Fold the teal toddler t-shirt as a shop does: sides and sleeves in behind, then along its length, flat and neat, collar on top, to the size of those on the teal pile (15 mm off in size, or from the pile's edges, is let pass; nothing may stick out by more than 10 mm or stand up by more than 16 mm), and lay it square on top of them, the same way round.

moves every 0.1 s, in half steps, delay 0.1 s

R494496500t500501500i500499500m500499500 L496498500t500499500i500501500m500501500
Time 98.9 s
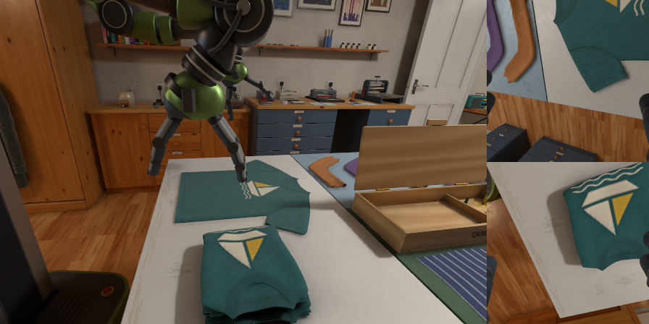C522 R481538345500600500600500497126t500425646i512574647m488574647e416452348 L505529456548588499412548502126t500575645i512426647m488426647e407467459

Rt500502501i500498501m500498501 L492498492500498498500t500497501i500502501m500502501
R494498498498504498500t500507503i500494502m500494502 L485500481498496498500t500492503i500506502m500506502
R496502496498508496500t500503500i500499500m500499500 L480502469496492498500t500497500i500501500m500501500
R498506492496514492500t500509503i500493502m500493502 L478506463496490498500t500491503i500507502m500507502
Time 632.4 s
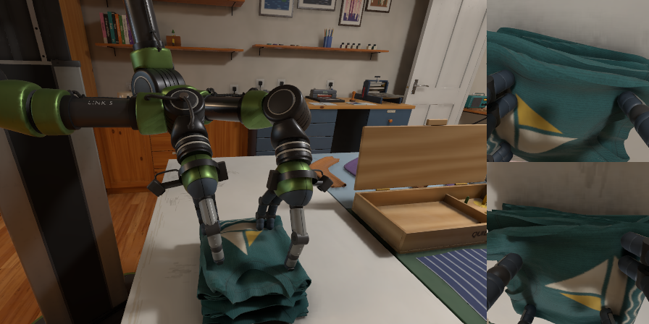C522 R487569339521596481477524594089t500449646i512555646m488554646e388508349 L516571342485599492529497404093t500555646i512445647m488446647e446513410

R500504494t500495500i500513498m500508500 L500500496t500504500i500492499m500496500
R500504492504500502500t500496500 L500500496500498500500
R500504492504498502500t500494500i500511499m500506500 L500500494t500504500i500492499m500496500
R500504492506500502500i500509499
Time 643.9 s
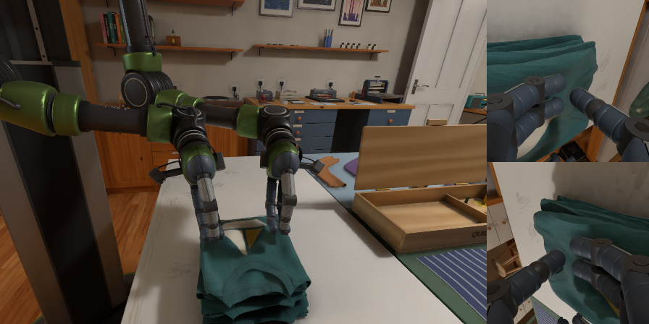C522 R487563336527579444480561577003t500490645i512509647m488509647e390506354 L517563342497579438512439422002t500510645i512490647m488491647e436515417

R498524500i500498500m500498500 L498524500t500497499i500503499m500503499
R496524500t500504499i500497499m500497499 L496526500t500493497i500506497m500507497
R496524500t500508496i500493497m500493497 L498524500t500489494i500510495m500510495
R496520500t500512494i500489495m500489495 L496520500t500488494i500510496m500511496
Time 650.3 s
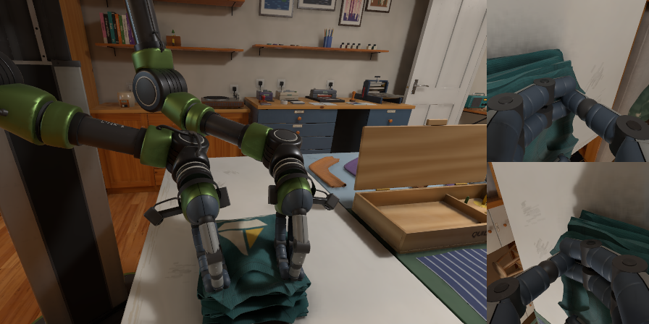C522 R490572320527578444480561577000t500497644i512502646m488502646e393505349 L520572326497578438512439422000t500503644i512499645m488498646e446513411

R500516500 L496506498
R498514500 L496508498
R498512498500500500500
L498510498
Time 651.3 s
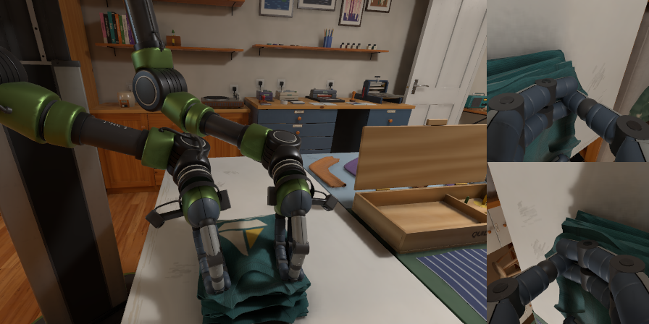C522 R491573320527578444480561577000t500496644i512498644m488500645e396504350 L520573326497579438511439422000t500503644i512500645m488498645e447513411

hold
R498500498 L496500498
R498490498 L496490498
R498480498 L496480498
R498470498 L496470498
R498466500 L496466500
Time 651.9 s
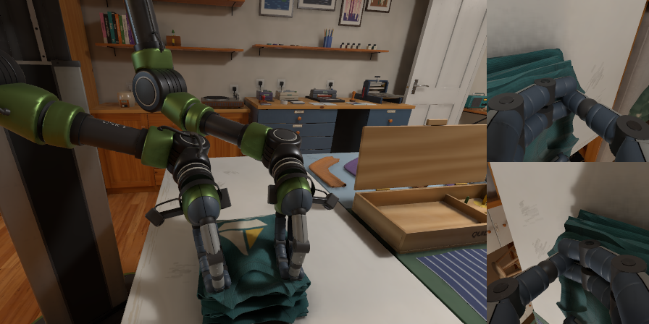C522 R491572320527579444480561577000t500497644i512501645m488501645e394505350 L520572325497579438512439422000t500503644i512499645m488498645e446514412

R496464500 L496464500
R496464500 L496464500
R496464500 L498466500
R498464500 L498464500
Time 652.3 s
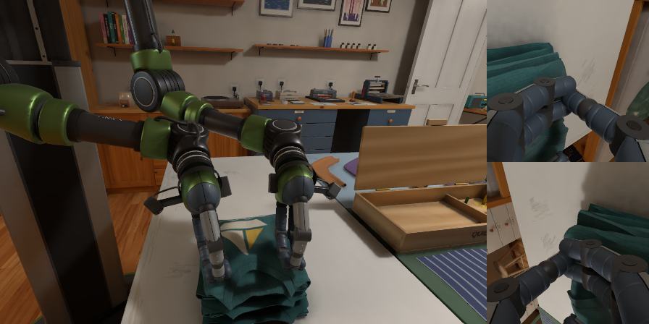C522 R491566320527579444480561577000t500497644i512501645m488502645e391506349 L520566325497579438512439422000t500503644i512498645m488498645e444514412

R498464500t500509496 L498464500
R498464500t500504499i500497499m500496499 L498464500t500493497i500505498m500506498
R498464500t500499500i500501500m500501500 L498464500t500499500i500499500m500501500
R496474500t500499500i500501500m500501500 L498474500t500501500i500498500m500499500
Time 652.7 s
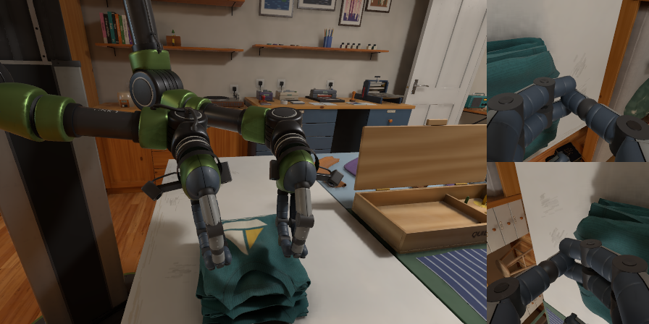C522 R491560320527578444480561577000t500497644i512502645m488502646e390507349 L520560325497579438512439422000t500503644i512498645m488498646e443514413

Rt500499500i500501500 Lt500501500i500499500
Rm500499500
Lm500501500
hold
hold
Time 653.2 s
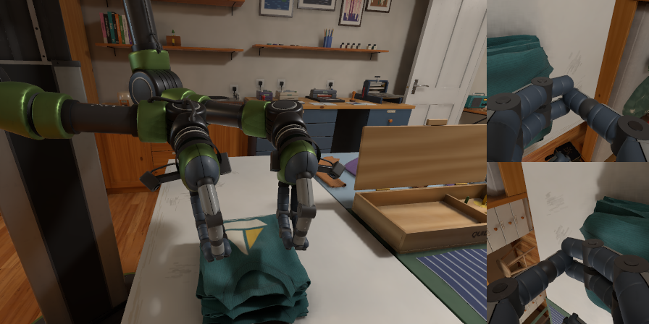C522 R491557320527578444480561577000t500496644i512503646m488503646e389507349 L520557326497578438512439422000t500504644i512496646m488496646e443514413

R498498500502500500500t500498500i500502500m500502500 L496498500502500500500t500502500i500498500m500499500
R496498502t500495501i500505501m500505500 L496498502504500500500t500505501i500495501m500496500
R496498502504500502500t500489501i500511501m500511500 L498498504506500500500t500511501i500489501m500490500
R496498504506500502500t500493501i500507501m500507501 L498498504506500502500t500507501i500494501m500494500
R496496504508502502500t500490500i500510500m500510500 L498496504506500502500t500510500i500491500m500490500
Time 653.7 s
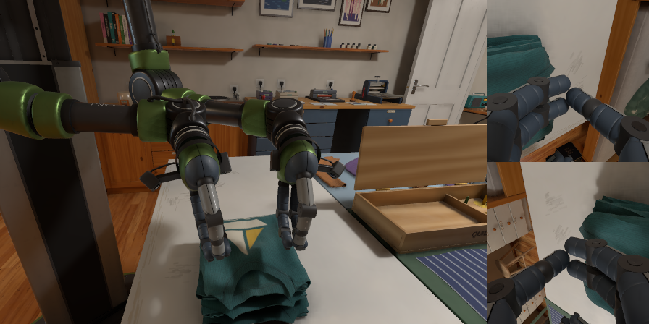C522 R491557320527579445480560577000t500491645i512508646m488508646e389507349 L520557326497580440512440421000t500509645i512492646m488493646e443514413

R496496504508502502500t500495500i500505500m500505500 L496496504506500502500t500505500i500496500m500495500
R494496504508500502500t500493500i500508500m500508500 L496496506508500500500t500507500i500492500m500492500
R496498506508500500500i500505500m500505500 L496496506508498502500t500504500i500495500m500495500
R494498506508500500500t500495500i500506500m500506500 L498496506508498502500t500506500i500494500m500493500
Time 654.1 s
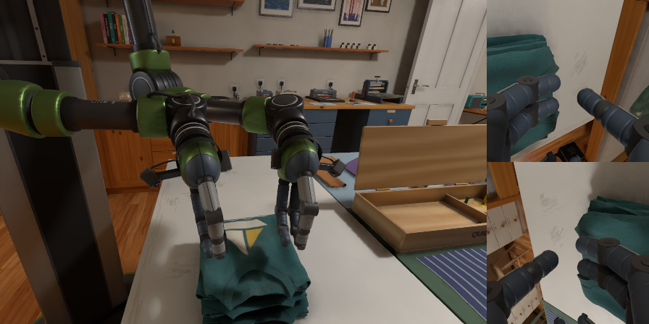C522 R490557321525582449480556580017t500482645i512516647m488516646e389508348 L520557327496582443513444418016t500518645i512484647m488484646e443514413

R494498506508500502500t500496500 L498496506508500502500i500496500
R494496506510500501500t500495500i500505500m500506500 L498496506510500501500t500506500i500494500m500494500
R496496506510502501500t500496500i500504500 L496496506510500501500
R496496506510502501500t500494500i500506500m500506500 L496496508510500501500t500505500i500494500m500495500
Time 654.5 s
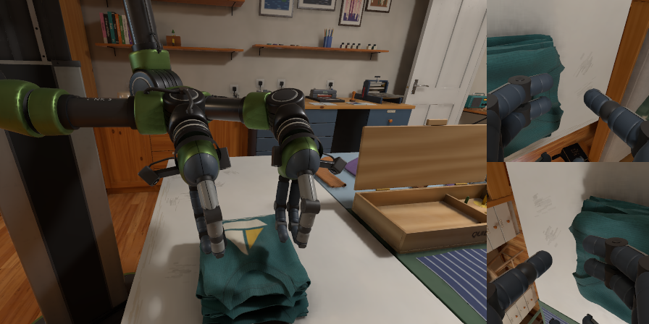C522 R490556322525585453479552583029t500476645i512522647m488522646e388508348 L520556328495585447514448416029t500524645i512478647m488477646e444514413

R494496508510500503500m500504500 L496496508510500501500t500504500m500496500
R494496508510500501500t500494500i500506500m500505500 L498496508512498501500t500505500i500494500m500494500
R494496508512500501500m500504500 L498496508512498501500i500496500
R494496506512502501500t500495500i500506500m500506500 L496496508512500501500t500505500i500494500m500494500
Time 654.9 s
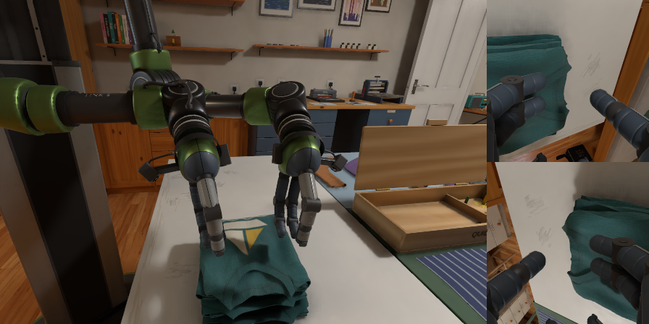C522 R490556324523588458479546586041t500470645i512528647m488528647e388508348 L520556329494588453515454413040t500530645i512472647m488472646e444514412

R494496506512502503500i500504500m500504500 L496496508512500501500i500496500
R494496506512502503500t500495500i500506500m500506500 L496496508512500501500t500506500i500494500m500494500
R494496508512500503500i500504500m500504500 L496496508512498501500i500496500m500496500
R494496508512500501500t500494500i500506500m500506500 L496496508512500503500t500506500i500494500m500494500
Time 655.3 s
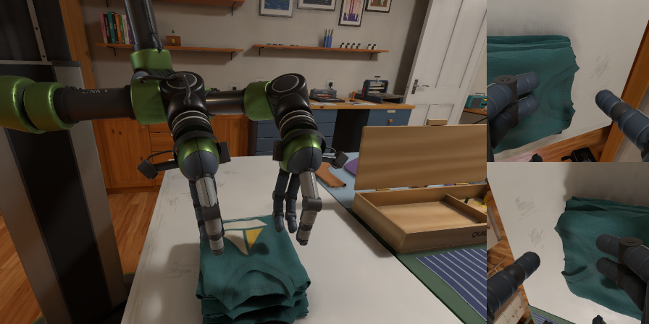C522 R489556325522591465479540589051t500465645i512534647m488534647e388508347 L520556331494591459515460409051t500535645i512466647m488466646e445514412

R494496508512500501500t500496500i500504500m500504500 L496496508512500503500i500496500m500496500
R494498508512500501500t500494500i500506500m500506500 L498496508512500503500t500506500i500494500m500494500
R494496508512500501500t500496500i500504500m500504500 L498496508512498501500t500504500i500496500m500496500
R494496508512502501500t500494500i500506500m500506500 L498496508512498501500t500506500i500494500m500494500
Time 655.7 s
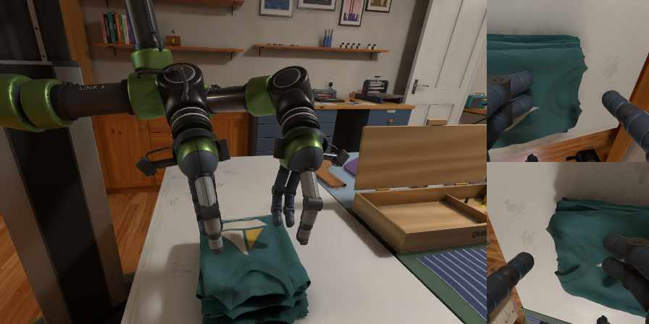C522 R488555327520594472479533592063t500460645i512539647m488539647e388508347 L519555333492594466516468407063t500541645i512461647m488461646e446513411

R494496508512502503500t500496500i500503500m500504500 L496496508512500501500t500503500i500496500m500496500
R494496508512502503500t500494500i500506500m500506500 L496496508512500501500t500506500i500494500m500494500
R494496508512500503500t500497500i500504500m500504500 L496496508512500501500t500504500i500496500m500496500
R494496508512500501500t500494500i500506500m500506500 L496496508512500501500t500506500i500494500m500494500
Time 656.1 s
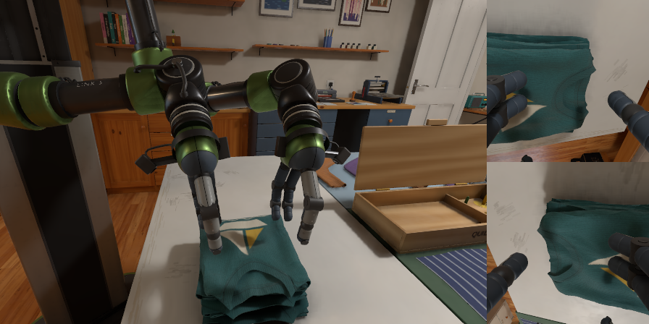C522 R488555328518596478479525594074t500454645i512545647m488545647e388508346 L520555334491596473517475405074t500546645i512455647m488455646e447513410

R494496508512500501500t500496500m500504500 L496496508512500503500t500503500i500496500m500496500
R494498506512502501500t500494500i500506500m500506500 L496496508512498503500t500506500i500494500m500494500
R494498506512502501500i500504500m500504500 L498496508512498501500t500504500i500496500m500496500
R494496506512502501500t500494500i500506500m500506500 L498496508512500501500t500506500i500494500m500494500
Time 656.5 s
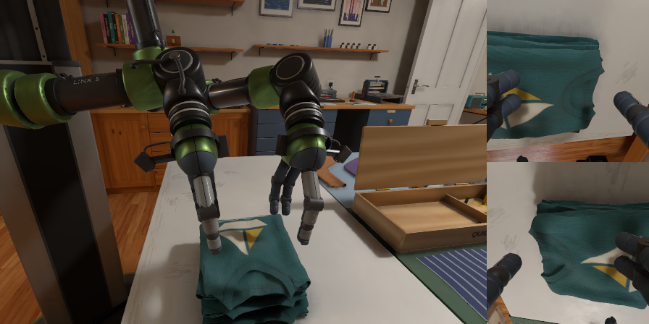C522 R487555330517597485479518596085t500448645i512551647m488551647e388508346 L519555336489597480518482403085t500552645i512449647m488449647e448513409

R494496508512500501500t500496500m500504500 L498496506512500501500i500496500m500496500
R494496506510500501500t500494500i500506500m500506500 L496496506510500501500t500506500i500494500m500494500
R494498506510500501500t500496500 L496496506510500501500t500504500m500496500
R494498506510500503500t500494500i500506500m500506500 L496496508510500501500t500506500i500494500m500494500
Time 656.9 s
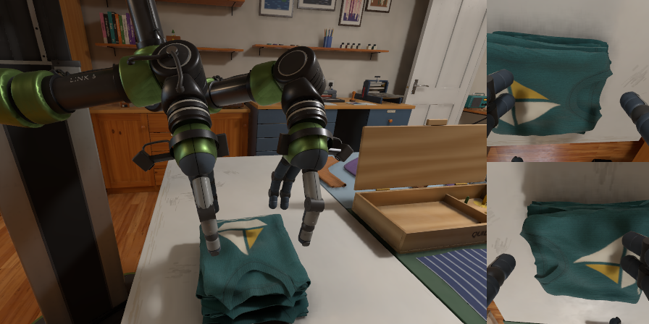C522 R487554331516598492480511597097t500442645i512556647m488556647e388508345 L519555337488598487519489402097t500558645i512443647m488443647e450512408

R494496506510500501500 L496496506510500501500
R496496506508500502500t500494500i500506500m500506500 L496498506508498502500t500506500i500494500m500494500
R496496506508502502500 L496496506508498502500
R496498506508502502500t500495500i500506500m500506500 L498496506508500502500t500505500i500495499m500494500
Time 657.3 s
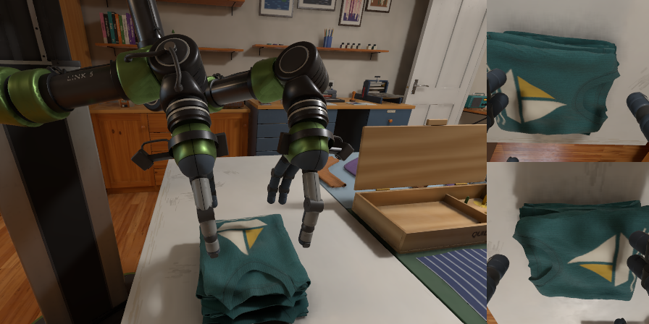C522 R486554332515599498480505598110t500436645i512563647m488563647e388508344 L519554339487599492519495402109t500564645i512437647m488437647e451512407

R494498504508500502500t500496500 L498496506508500502500t500504500i500496500
R496498504506500502500t500495500i500505500m500505500 L498498504508500502500t500505500i500494500m500495500
R496498504506500502500t500496500i500504500m500504500 L496498504i500496500
R496496504506500500500t500495500i500505500m500505500 L496498504506500500500t500505500i500495500m500495500
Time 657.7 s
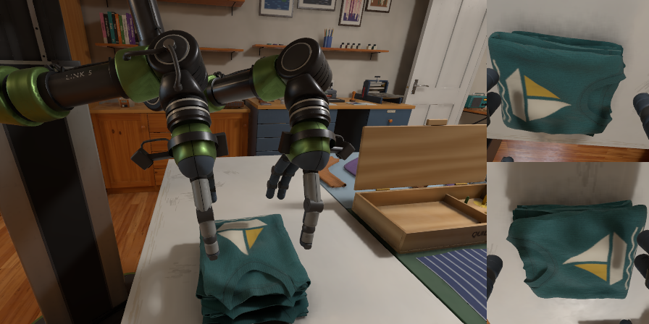C522 R486554334514599502480500598122t500430645i512569647m488569647e389508344 L519554340486599497519500402122t500570645i512431647m488431647e452512406

R494496502506500500500 L496498504506500500500
R496498502 Li500498500m500498500
hold
L498498500
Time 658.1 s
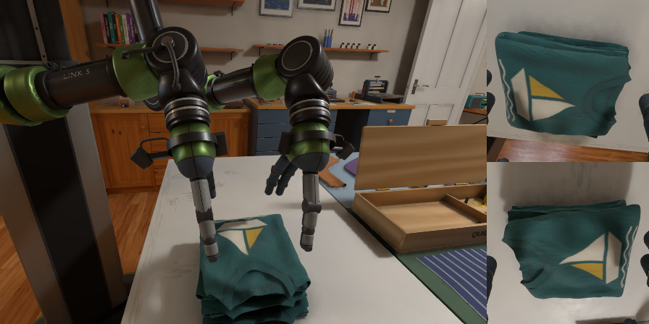C522 R486554334513599506480497598126t500425645i512574647m488574647e389508344 L519554340486599500519503402126t500575645i512426647m488426647e452511405

hold
R496498500
hold
R496502502 L496500502
R498506504502500500500 L494504502502500500500
R498510506 L494510504
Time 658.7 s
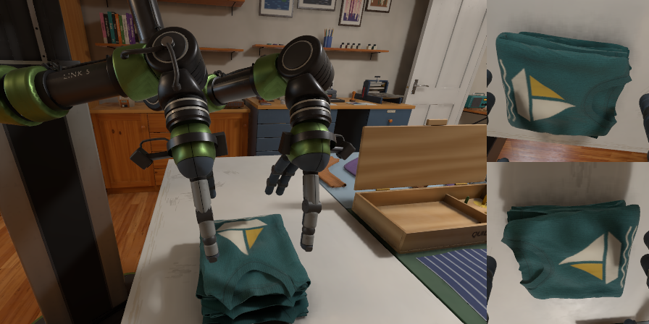C522 R486554334513599506480497598126t500425645i512574647m488574647e389508344 L519554341486599501519503402126t500575645i512426647m488426647e452511405

R498510506504500502500 L492512504502500502500
R496512506 L492514506502500502500
R498514506504500500500 L492516506504500500500
R498518506504500500500 L494518506504500500500
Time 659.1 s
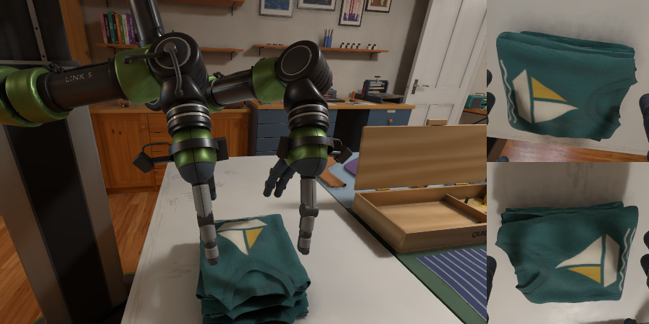C522 R486556335512599508480495598126t500425645i512574647m488574647e389507344 L518556341485599502519505402126t500575645i512426647m488426647e452511405

R496518508504500500500 L492520504504500500500
R496520506504500500500 L494520504504500500500
R498520506504500500500 L492522504504500500500
R498522504504500502500 L494522506504500502500
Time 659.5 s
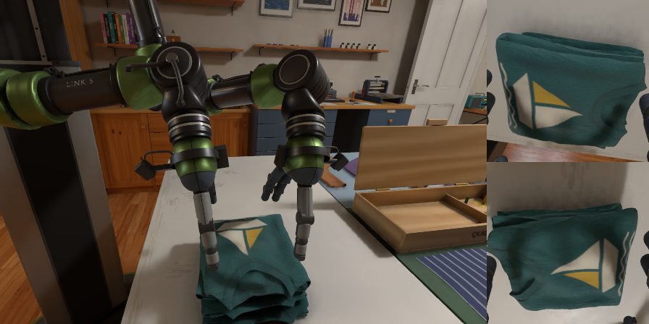C522 R486559337512599510480493598126t500425645i512574647m488574647e389508344 L518560342485599504519507402126t500575645i512426647m488426647e451512406

R498520504504500502500 L494522504504500502500
R498520504504502500500 L496520504504500502500
R498520504504502500500 L494520502504500500500
R496520502504500500500 L494520502504498500500
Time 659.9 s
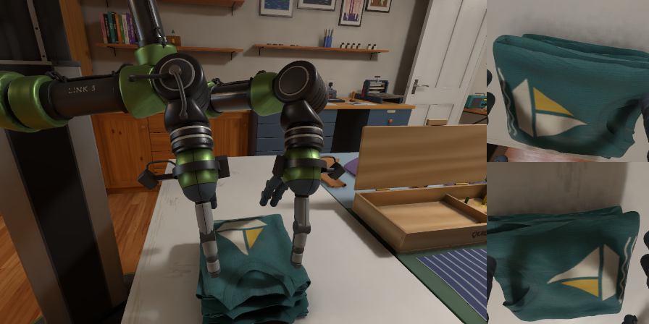C522 R486563337511599512481490598126t500425645i512574647m488574647e389507344 L517564343484598507519510402126t500575645i512426647m488426647e451512405

R496520502504500500500 L494520502504498500500
R496518502504500500500 L496518502504500500500
R498516500504500500500 L498514500
R498514500 L498514500502500500500
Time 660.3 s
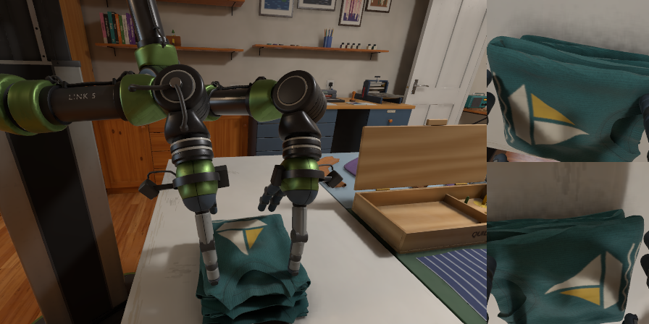C522 R486567338511598515481488597126t500425645i512574647m488574647e389507343 L517568344484598509520512403126t500575645i512426647m488426647e451512405

R498512500502500500500 L498512500
L498506500502500500500
R498502500
hold
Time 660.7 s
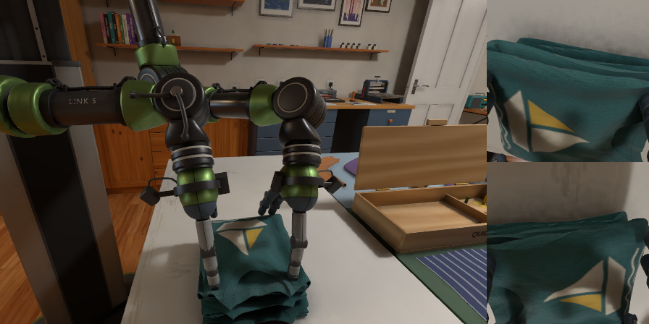C522 R486570338511598516481486597126t500425645i512574647m488574647e390507343 L517570344484598510520513403126t500575645i512426647m488426647e451512405

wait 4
L496502500
hold
L498504500
R494500498 Lt500499501
Rt500501501
R492500498
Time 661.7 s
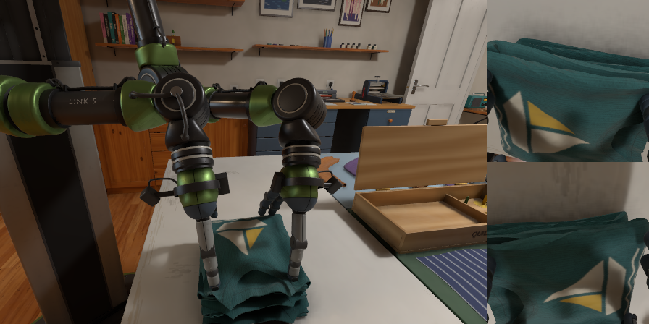C522 R486570338511598516481486597126t500425645i512574647m488574647e390507343 L517570344484598510520513403126t500575645i512426647m488426647e452511405

R492498498
R492500498
R492500498
R492500498
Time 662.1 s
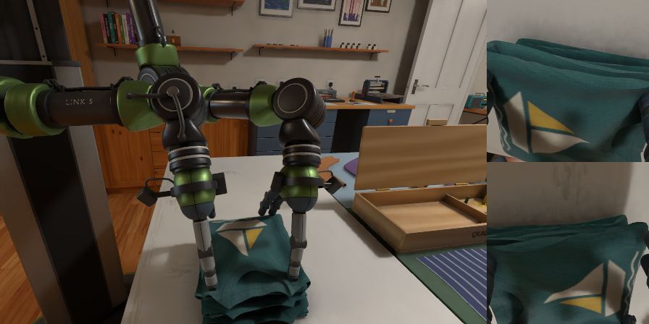C522 R485570338511598516481487597126t500425646i512574647m488574647e389508343 L517570344484598510519513403126t500575646i512426647m488426647e452511405

R492500498
R492500498
Rt500500499
Lt500500499
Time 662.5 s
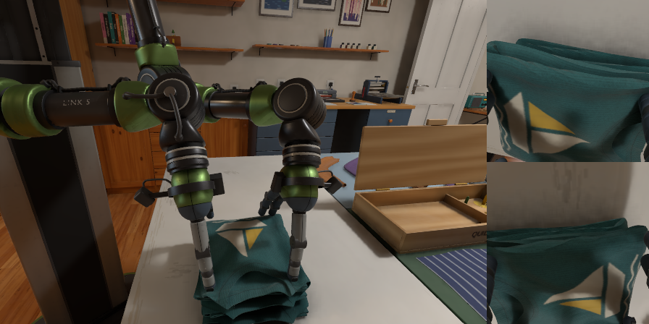C522 R484570338511598516481487597126t500425646i512574647m488574647e388508343 L517570344484598509519513403126t500575646i512426647m488426647e452512405

hold
hold
hold
R498494500
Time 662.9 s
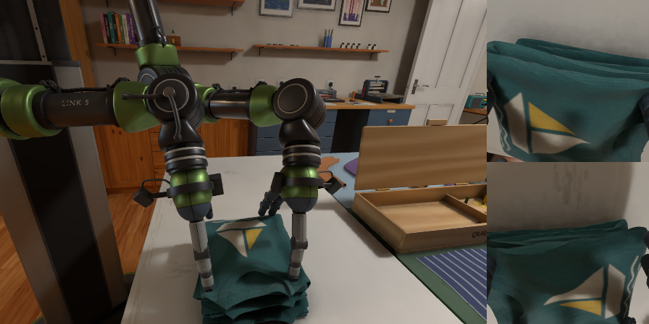C522 R484570337511598516481486597126t500425645i512574647m488574647e387508343 L517570344484598510519513403126t500575645i512426647m488426647e452512405

R498488500
R498482500 Lt500500501
R498478500
R498474498 Lt500499501
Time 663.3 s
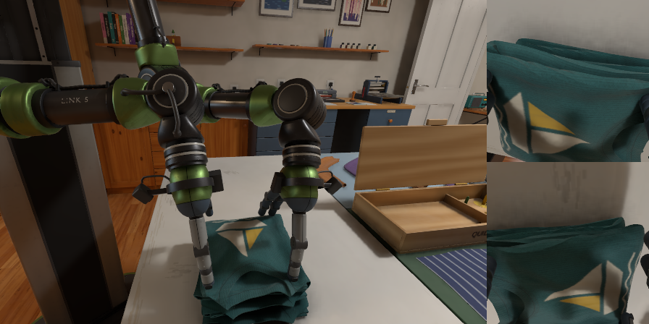C522 R484568338511598516481486597126t500425645i512574647m488574647e387508343 L517570344484598510519513403126t500575645i512426647m488426647e452512405

R498474498
R494474498
R490478497
R482480495
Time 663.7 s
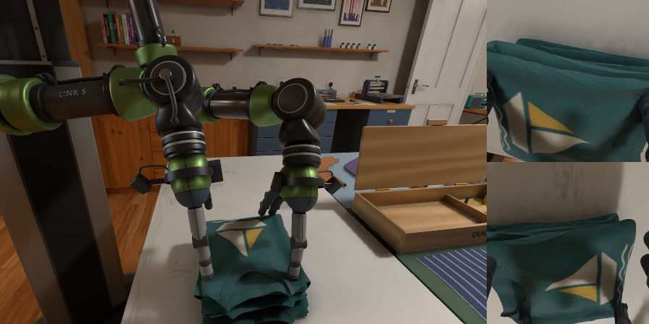C522 R483564337511598516481486597126t500425645i512574647m488574647e387508343 L517570344484598510519513403126t500575646i512426647m488426647e452512405

R476484493
R470490494
R467496492
R468502494
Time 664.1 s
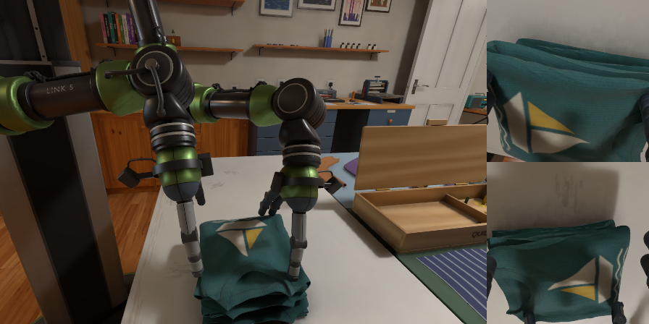C522 R479561336511598516481486597126t500425645i512574647m488574647e384510342 L517570344484598510519513403126t500575646i512426647m488426647e452512405

R474504496
R482504497
hold
hold
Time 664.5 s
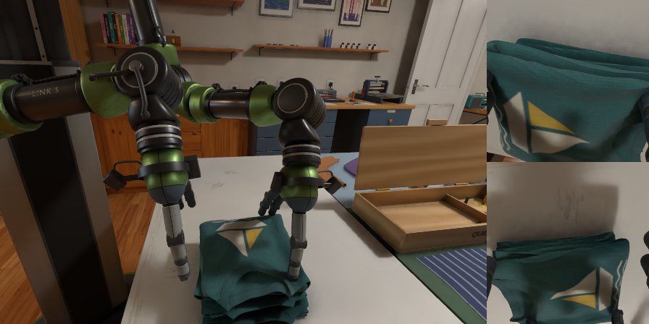C522 R475562335511598516481486597126t500425645i512574647m488574647e380511342 L517570344484598510520513403126t500575646i512426647m488426647e452512405

hold
R496506502
R494516502
R492526504
R492532502
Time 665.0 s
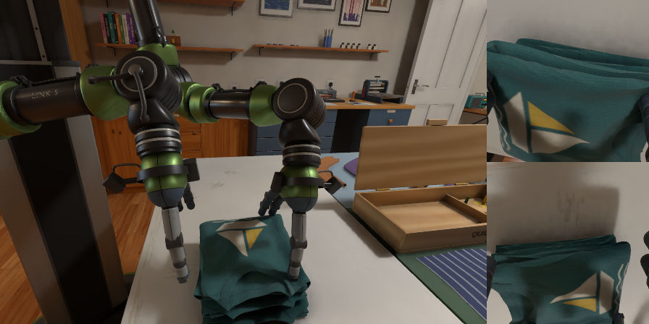C522 R475564335511598516481486597126t500425645i512574647m488574647e379511342 L517570344484598510519513403126t500575646i512426647m488426647e452512405

R494534502
R494532502 Lt500500499
R496528502
R498524502
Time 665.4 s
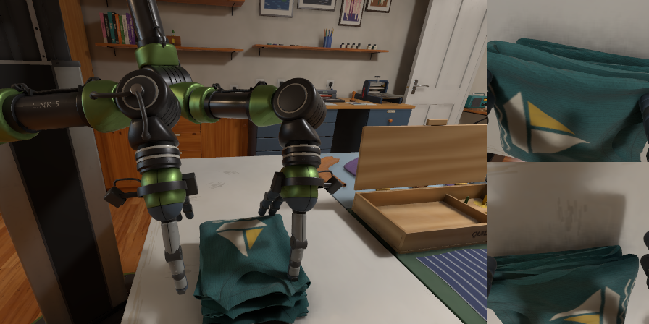C522 R474570336511598516481486597126t500425645i512574647m488574647e378511342 L517570344484598510520513403126t500575645i512426647m488426647e452512405

R504516502
R508508502 Lt500500501
R510504501
R508502502
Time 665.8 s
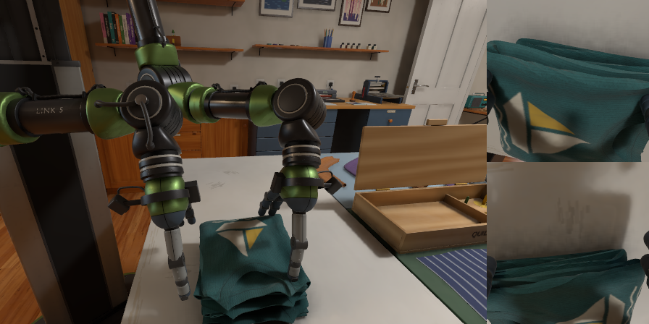C522 R475572336511598516481486597126t500425645i512574647m488574647e379511342 L517570344484598510519513403126t500576645i512426647m488426647e452511405

R508500502
R508500502
R510500501
R510498501
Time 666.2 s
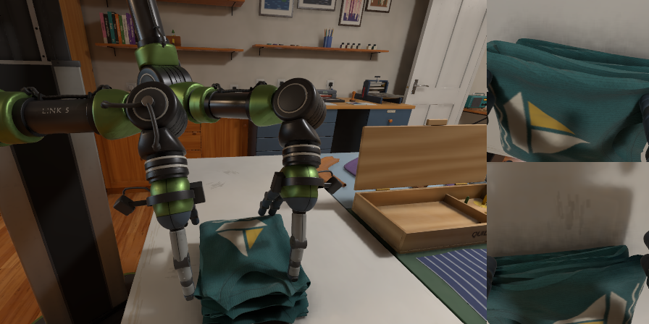C522 R477573336511598516481486597126t500425645i512574647m488574647e381511342 L517570344484598510519513403126t500575646i512426647m488426647e452511405

R510498501
R506498502
R504500502 Lt500499500
R504498502
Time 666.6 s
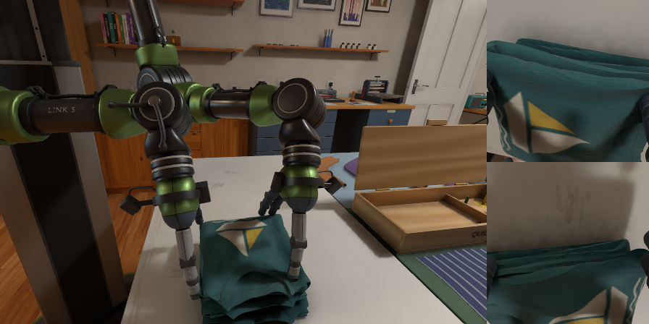C522 R479573337511598516481486597126t500425645i512574647m488574647e383510342 L517570344484598510519513403126t500575646i512426647m488426647e452512405

hold
hold
hold
R496500498
R492500498t500500501
